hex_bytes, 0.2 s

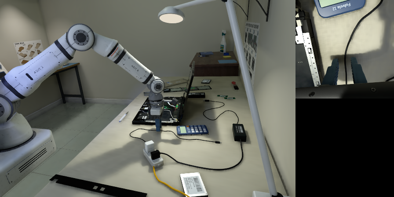R 13 485 870, 0 100 0, -22 0 -97, 24. Base. Camera 505, -3 35 94, 100 9 0

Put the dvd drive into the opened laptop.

8007FF856800800800C7D800800800
